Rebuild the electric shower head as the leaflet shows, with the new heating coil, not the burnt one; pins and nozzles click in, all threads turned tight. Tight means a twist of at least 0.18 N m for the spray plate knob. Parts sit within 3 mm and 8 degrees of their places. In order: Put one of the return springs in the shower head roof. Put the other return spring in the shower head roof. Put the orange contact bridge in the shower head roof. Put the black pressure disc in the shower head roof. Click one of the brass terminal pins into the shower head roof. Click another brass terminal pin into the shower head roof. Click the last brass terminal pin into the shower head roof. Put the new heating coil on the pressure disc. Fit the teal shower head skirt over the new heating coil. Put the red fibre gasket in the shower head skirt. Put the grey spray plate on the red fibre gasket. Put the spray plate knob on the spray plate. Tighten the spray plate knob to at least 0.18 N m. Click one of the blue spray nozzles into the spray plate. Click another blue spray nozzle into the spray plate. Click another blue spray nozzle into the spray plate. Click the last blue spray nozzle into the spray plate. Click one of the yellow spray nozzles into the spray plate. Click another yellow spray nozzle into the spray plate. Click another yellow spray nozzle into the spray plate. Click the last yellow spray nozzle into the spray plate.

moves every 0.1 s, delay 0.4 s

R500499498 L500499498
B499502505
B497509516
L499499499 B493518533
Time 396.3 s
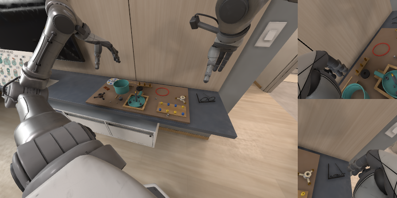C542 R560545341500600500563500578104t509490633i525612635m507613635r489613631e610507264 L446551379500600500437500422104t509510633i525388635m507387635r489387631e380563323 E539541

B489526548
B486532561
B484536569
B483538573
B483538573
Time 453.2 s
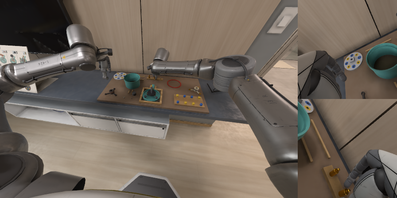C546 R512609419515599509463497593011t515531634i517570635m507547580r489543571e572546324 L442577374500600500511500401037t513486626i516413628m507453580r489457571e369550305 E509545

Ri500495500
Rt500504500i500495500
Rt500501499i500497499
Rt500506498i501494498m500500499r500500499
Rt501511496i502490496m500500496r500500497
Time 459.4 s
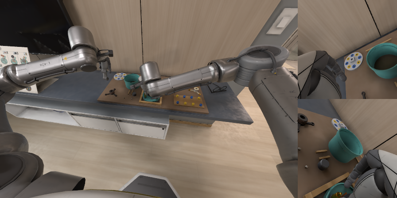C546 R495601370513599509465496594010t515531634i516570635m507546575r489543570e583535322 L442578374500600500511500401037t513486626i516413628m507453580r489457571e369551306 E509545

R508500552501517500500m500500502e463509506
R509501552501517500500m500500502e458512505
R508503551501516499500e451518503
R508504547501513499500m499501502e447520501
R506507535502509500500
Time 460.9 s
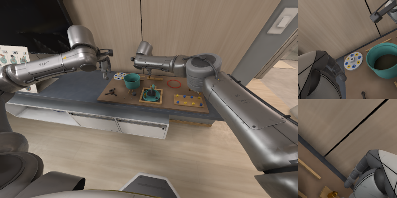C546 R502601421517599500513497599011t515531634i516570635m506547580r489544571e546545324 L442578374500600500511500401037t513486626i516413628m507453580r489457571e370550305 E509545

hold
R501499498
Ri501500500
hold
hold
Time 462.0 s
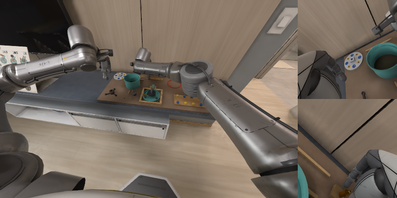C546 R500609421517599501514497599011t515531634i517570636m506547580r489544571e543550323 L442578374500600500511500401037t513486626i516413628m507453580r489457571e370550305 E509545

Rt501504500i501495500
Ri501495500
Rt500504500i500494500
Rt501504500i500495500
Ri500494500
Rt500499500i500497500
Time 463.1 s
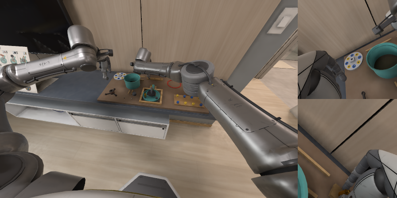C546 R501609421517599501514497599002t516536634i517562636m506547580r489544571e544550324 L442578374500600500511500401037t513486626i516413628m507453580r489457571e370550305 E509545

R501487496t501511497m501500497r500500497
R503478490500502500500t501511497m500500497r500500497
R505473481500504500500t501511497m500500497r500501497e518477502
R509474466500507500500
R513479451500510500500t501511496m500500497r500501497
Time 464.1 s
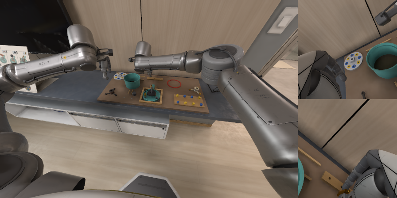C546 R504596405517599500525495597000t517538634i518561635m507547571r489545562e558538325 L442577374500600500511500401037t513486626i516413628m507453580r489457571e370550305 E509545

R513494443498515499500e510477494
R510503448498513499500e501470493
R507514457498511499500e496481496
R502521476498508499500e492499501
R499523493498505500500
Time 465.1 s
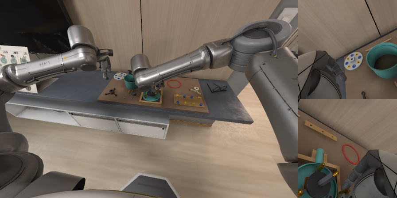C546 R513600363515599492561497579001t516538634i518561635m507549568r488546560e572523322 L442578374500600500511500401037t513486626i516413628m507453580r489457571e370550306 E509545

hold
R501500500
R501500501
hold
hold
hold
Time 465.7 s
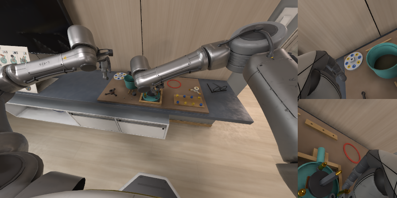C546 R512600363515599492561497579001t516538634i518561635m507549568r488546560e571524322 L442578374500600500511500401037t513486626i516413628m507453580r489457571e370550306 E509545

R501507498
R501513498
R501514499
R501509499
hold
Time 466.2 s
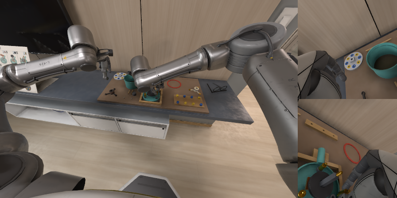C546 R512601364515599492561497579001t516538634i518561635m507549568r488546560e571525322 L442578374500600500511500401037t513486626i516413628m507453580r489457571e370550306 E509545

R500501498
hold
hold
R501501499t503515495i501486495r501500501
R500503499500500499500t505526490i504475489m500500501
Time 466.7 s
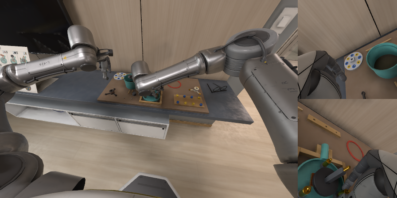C546 R513606364515599492561497579001t517538634i518561635m507549568r488546560e571528323 L442578374500600500511500401037t513486626i516413628m507453580r489457571e370550306 E509545

R500505498t506534484i506467483
R500507498t506533484
R501510498t506533484i507466482m500500499
R501512498t506532485
R502512498t505531485r500500499
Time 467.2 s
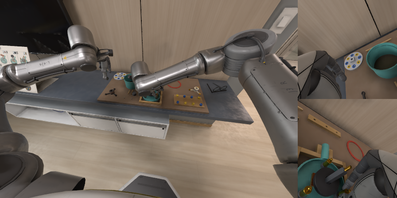C546 R512606364516598492561496579000t517539633i517561635m507548569r489546561e570529323 L442578374500600500511500401037t513486626i516413628m507453580r489457571e370550306 E509545

R502510498t504532485i507465481
Rt504532484
Rt504532484
Rt502525489i505473487
R502503499t501509498i502490497
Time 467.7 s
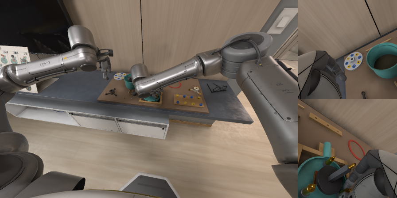C546 R512608364516598493561496579000t517540633i517561635m507548568r489546560e570530324 L442578374500600500511500401037t513486626i516413628m507453580r489457571e370550306 E509545

R502499499t500499500i499500500
R502498499i499501500
R501499499
Rt500500499i500501500
Rt500499500i500503500
Rt499496500i499506499m500499503r500499503
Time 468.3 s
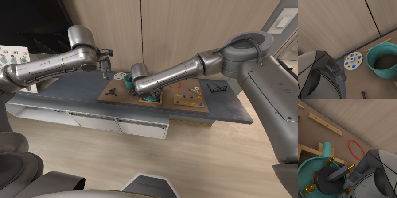C546 R512608364516598492561496579002t516537634i517563636m507548568r489546560e570530323 L442578374500600500511500401037t513486626i516413628m507453580r489457571e370550306 E509545

R502497499t499496501m500497505r500499506
R504487497i499503500m500499507r500499507e502491498
R505477496m500500504r500499506e506484496
R504481496i500499500m500500503r500499505
Rm500500502r500499504
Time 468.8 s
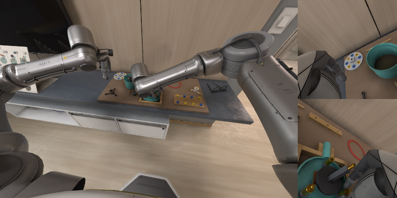C546 R512608364516598492561496579006t516535633i517567635m507548570r489546562e570530323 L442578374500600500511500401037t513486626i516413628m507453580r489457571e370550306 E509545

R501499499i500499500m499500502
Rm499500502
Rm500501503
Rt499496501i500506501m500501507
Rt497483503i501520503m499503523
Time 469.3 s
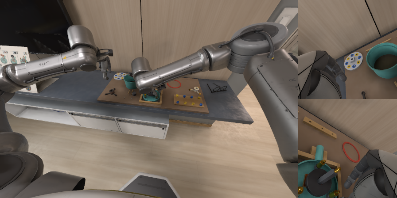C546 R514601363516598492561496579009t516532634i516569635m507546576r489544571e572525322 L442578374500600500511500401037t513486626i516413628m507453580r489457571e370550306 E509545

Rt495469501i504532501m498524545
Rt494465497i506531498m499556548
Rt496474496i507523497m501556530
Ri506512498m502540509
Ri503505499m501517500
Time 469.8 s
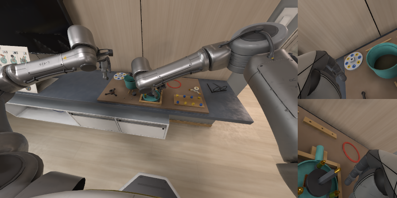C546 R514601363516598492561496579038t513516637i518589638m506551605r489544571e572525322 L442578374500600500511500401037t513486626i516413628m507453580r489457571e370550306 E509545

hold
R503499499t501504501i500498501m500497500
R514499503500500501500t501507501i500495501m500492501
R528499507501500502500t502510500i500492500m500490500
R541498511501500503500t502510500i500490500m500490500
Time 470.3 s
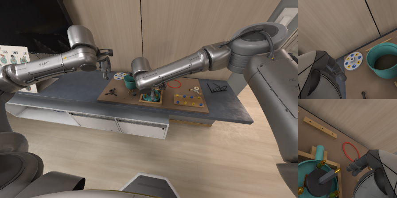C546 R514601363516598492561496579104t509490633i526612635m507611635r489544571e572525322 L442578374500600500511500401037t513486626i516413628m507453580r489457571e370550306 E509545

R549498513502500503500t502510500i500490500m500489500e542499489
R552498513502500503500t502510500i500490500m500489500e544499486
R552498513502500503500t502510500i500490500m500489500e543501484
R551498514502500504500t502511500i500490500m500490500e542501482
R551498514502500504500t502510500i500490500m500495500e540503481
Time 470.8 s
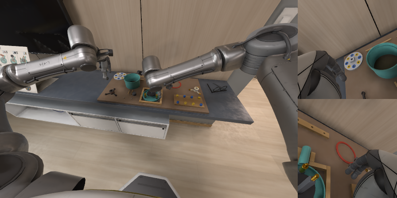C546 R529601367513599494561497579079t511503634i525599636m506597635r489544571e586525319 L442578374500600500511500401037t513486626i516413628m507453580r489457571e369550305 E509545

R552498513502501504500t500503500i500496500m500495500e538504480
R552498513502501504500t500502500i500496500m500496500e535505480
R551498514502500503500m500498500e533505479
R551499513502500503500t501514498i500491498m500494498r500500498e529506480
R549500513502500503500t500501500i500498500m501500500r500499500e526507481
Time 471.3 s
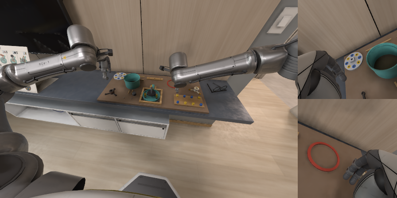C546 R554600375506600496562499579050t513518634i525584636m506584635r489544571e608525309 L442578374500600500511500401037t513486626i516413628m507453580r489457571e369550305 E509545

R545501512502500503500t500506499i500496499m500496499r500500499e521504483
R534504509t499495501i500503501m500502501r500500501e514506489
R523507505i500502500e509508494
R511505502501500500500e503506499
R504501500m500501500
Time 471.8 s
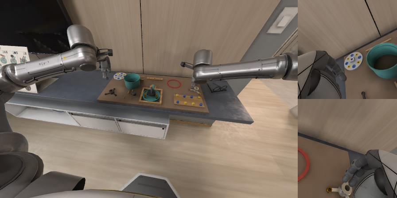C546 R577601382501600498562501579039t514524633i525579635m507580635r490543571e621526301 L442578374500600500511500401037t513486626i516413628m507453580r489457571e369550305 E509545

hold
hold
hold
hold
R499499499
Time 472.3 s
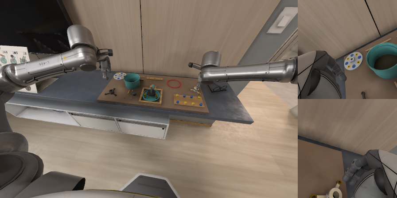C546 R585603384500600500561500579044t514520634i525581635m507581635r489544571e625528297 L442578374500600500511500401037t513486626i516413628m507453580r489457571e369550305 E509545

hold
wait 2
R497510501t501504500i500497500m500497500
R495520502t501505500i500496500m500495500
R496521501t501505500i500496500m500495500
R499514500t501504500i500496500m500495500
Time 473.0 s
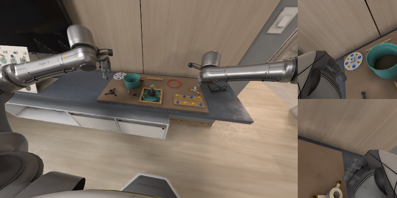C546 R585603384500600500562500579044t514520634i525581635m507581635r489544571e625528297 L442578374500600500511500401037t513486626i516413628m507453580r489457571e369550305 E509545

R500506499t501504500i500496500m500495500
Rt501504500i500496500m500495500
R500499499t501504500i500496500m500495500
Rt501504500i500496500m500495500
Rt500499500i500496500m500500499
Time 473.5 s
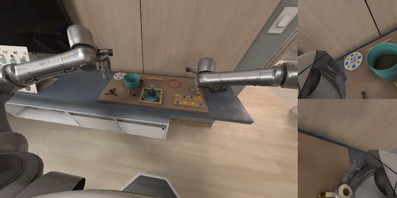C546 R583610385500600500562500579032t515526634i525575635m507574635r489544571e624533299 L442578374500600500511500401037t513486626i516413628m507453580r489457571e369550305 E509545

Rt500501500i500501500m500499499
R500496499t501507498i500498499m500496498r500500499
R498493499t501513497i499496499m500494499r500500497
R489487497500499500500t501510498m500495499
R476483494500498500500t501510498i499495499m500494499r500500497e491490506
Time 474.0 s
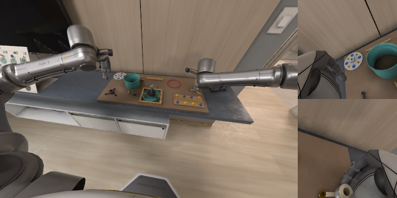C546 R583611385500600500562500579026t515528634i526571635m507571635r489544571e624533299 L442578374500600500511500401037t513486626i516413628m507453580r489457571e369550305 E509545

R463479491500495500500t501511497i499494498m500493497r500500497e486487509
R454478491500493500500t501512497r500500497e482487512
R450480490500491500500t501512497m500493498r500500497e480489513
R450480490500490500500t501512497r500501497e480490513
R450480489500489500500t501512497r500501497e480490512
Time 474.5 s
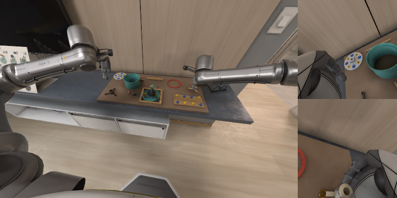C546 R577605384500600500560500580023t515531634i525571635m507570636r489544568e623531300 L442578374499600500511500401037t513486626i516413628m507453580r489457571e369550305 E509545

R450480489500489500500t501512497r500501497e477489513
R450480490500489500500t501512497e475490513
R449480490500488501500t501512497r500501498e475490512
R450481489499489501500t501512497e474491512
R450481489500489501500t501512497i500495499r499502499e471490512
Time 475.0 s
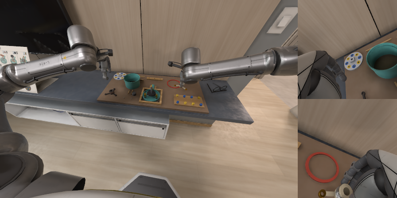C546 R551595379500600500545499589023t515531634i525570635m507569636r489545563e613524306 L442578374499600500511500401037t513486626i516413628m507453580r489457571e369550305 E509545

R450482489500490500500t501512497
R449482490500490500500t501512497
R451485490500491500500t501512497
R456490491500493501500t501512497
R472502493500495501500t501512497e480502507
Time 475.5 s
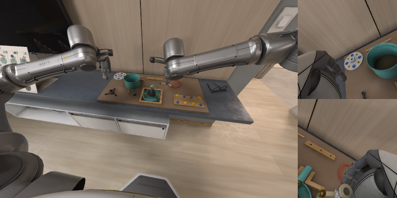C546 R525586374500600500527500596023t515531634i526570635m507569636r489547560e600518311 L442578374499600500511500401037t513486626i516413628m507453580r489457571e369550305 E509545

R487511496500497501500t501513497i499494499m499493497
R498510498t501514497
R501504499t501512497i499495499
Rt501512497
Rt501512497i499494498m500494498
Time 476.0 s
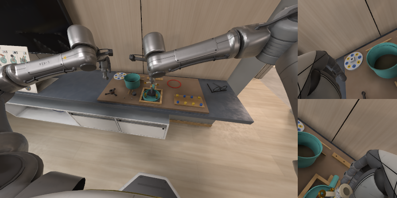C546 R504583370500600500514500599022t515531634i526570635m507569636r488547560e585516317 L442577374500600500511500401037t513486626i516413628m507453580r489457571e370550306 E509545

Rt501512497
Rt501512497
Rt501512497
R502499499t500512497
Rt500512497
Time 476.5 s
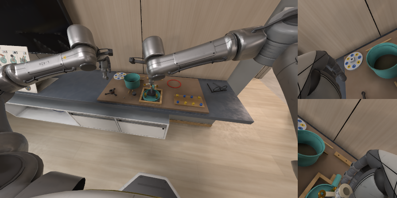C546 R504584370500600500514500599022t515531634i526570635m506569636r488547560e585517317 L442577374500600500511500401037t513486626i516413628m507453580r489457571e370550306 E509545

Rt500512497
Rt500512497
Rt500512497
R501501498t500512497
R501505498500499499500t500512497
R501509499t500512497
R500512499500499499500t500512497
R500515499t500512497
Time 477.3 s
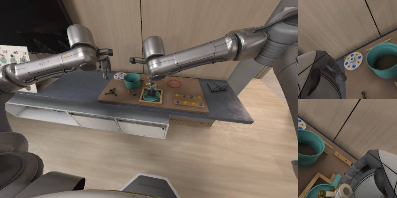C546 R504584370500600500514500599022t515531634i526570635m506569636r488547560e586517317 L442577374500600500511500401037t513486626i516413628m507453580r489457571e369550306 E509545

R501517499t500512497
R501519499t500512497
R501521499t500512497e498512504
R501518499t500512497
R501512499t500512497
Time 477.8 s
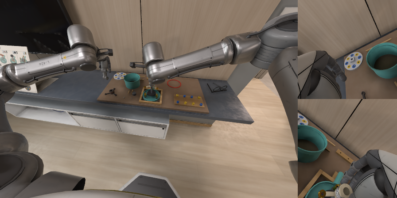C546 R504590370501600500513500599022t515531634i526570635m506569636r488547560e585520318 L442577374500600500511500401037t513486626i516413628m507453580r489457571e369550306 E509545

R501508498t500512497
R501507498t500512497
R500505499t500512497
R500502499t500512497
R501500499t500512497
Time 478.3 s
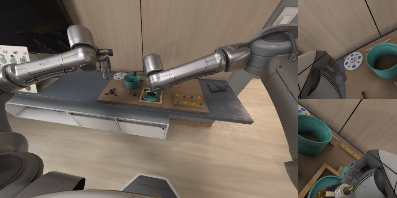C546 R504600370501600500513500599022t515531634i526570635m506569636r488547560e584526320 L442578374500600500511500401037t513486626i516413628m507453580r489457571e369550305 E509545

Rt500512497
Rt500512497
Rt500512497 Lt500501501i500497500m500500501
Rt500512497 Lt498512505i501483499m499495513r500500506
Rt500512497 Lt495531504i504463494m498470536r498488530
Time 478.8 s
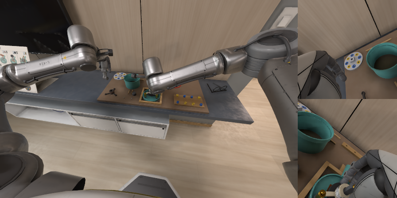C546 R504602370501600500513500599022t515531634i526570635m506569636r488547560e584527320 L442578374500600500511500401037t513486626i516413628m507453580r489457571e369550306 E509545

Rt500512497 Lt493546492i507455487m498433537r497448548
Rt500512497 Lt495540484i508464485m501416516r497414533
Rt500512497 Lm502437495r498421506
Rt500512497 Lr503457491
Rt500512497 Lm500490495r503481490
Rt500512497 Lt500504495r503491494
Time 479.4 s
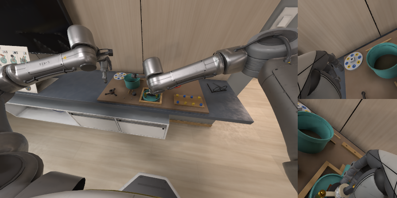C546 R504602370501600500513500599022t515531634i526570635m506569636r488547560e584527320 L442578374500600500511500401101t508516629i520377622m505422618r487442606e370550306 E509545

Rt500507498i499497499m500496499 L505500502t500495505i500502503m500502503r501500502
Rt500501500i500499500m500499500 L514504511t501491508i500506506m500507506r500507508
Rt500499500i500501500m500501500 L524509521500499500500t501491508i500509509m500510509r500511510
L533513528t501492505i500511509m500510509e532515532
Rt500499500i500501500m500501500 L537514532i500506505m500504504r500506504e535514532
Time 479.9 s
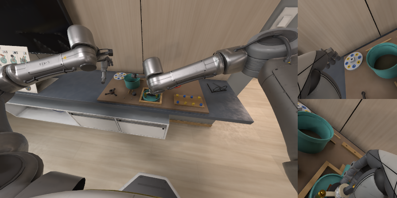C546 R504602370501600500513500599022t515531634i526570635m506569636r488547560e584527320 L442578374500600500511500401104t506538616i525358612m506358613r488359610e370550306 E509545

Ri500501500m500501500 L538514533t500496501i500506504m500505504r500504503
R501495498t499496500i500504500m500504500 L538515533i500504503m500504503
R504485498t499495500i500506500m500507500r500498504 L536515532501499500500t500499500
R513478496i500504500r501497507 L532515527i500499500m501500500
R529476493r501497507e529484487 L523515519t499500500i500502501m500502500
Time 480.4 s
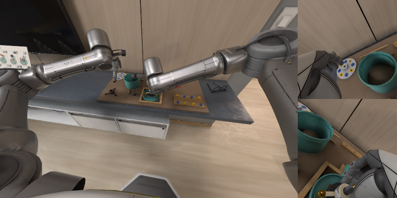C546 R504602370501600500513500599026t515529634i526572635m506570636r488547560e584527320 L454583385500600499512499401104t507527626i525370623m506369624r489370620e381555318 E509545

R543479489r500499506e539485482 L514513511t500501500i500501501m500500501
R551482488r500500504e546488477 L506507504m500500501
R552484488r500500503e547491474
R553485488e546492471
R552485488e544492468
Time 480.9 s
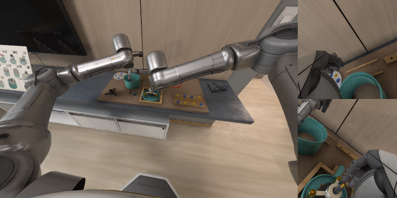C546 R510595368501600500513500599037t514524634i526577635m506577636r489544566e590522317 L470591400499600499513499401104t507524626i525373625m507373626r489373622e399561329 E509545

R553486488e543494465
R552486488e541495463 L501499499
R553486488500500500500e538496461
R552486488e535496459
R552487488e532497458
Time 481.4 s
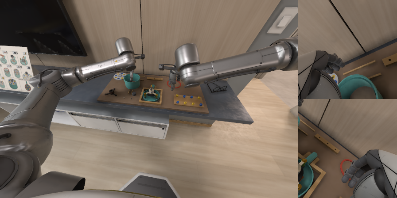C546 R538586362501600500513500599037t514524634i526577635m506577636r489544571e618516299 L471593402500600500513500401104t507525626i525374626m507373627r489373622e400563330 E509545

R551487488e528498458
R550488488e525499458
R544491490e520500464
R533497492
R520502495500500500500
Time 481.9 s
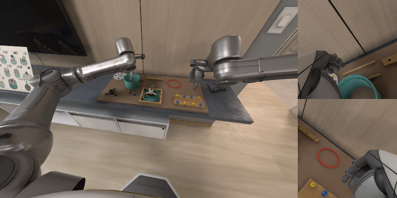C546 R563580358500600501512499599037t514524634i526577635m506577636r489544571e633515282 L472593402500600500513500401104t507525626i525374626m507373627r489373622e400563330 E509545

hold
hold
hold
R499499499
hold
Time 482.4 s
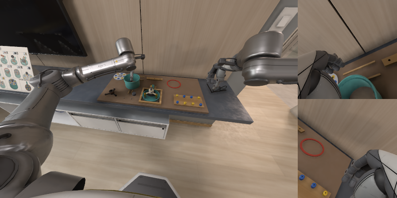C546 R582578354500600500512500599037t514524634i526577635m506577636r489544571e643515265 L472593402499600500513500401104t507525626i525374626m507373627r489373622e400563330 E509545

hold
L498499499
R498499499
hold
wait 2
L499509499
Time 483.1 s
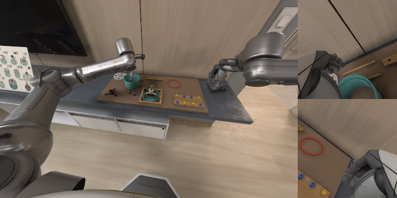C546 R583578353500600500513500599037t514524634i526577635m506577636r489544571e643515265 L471593402499600500513500401104t507525626i525374626m507373627r489373622e400563330 E509545

L498518499
L498520499
L499515499
L500508499
hold
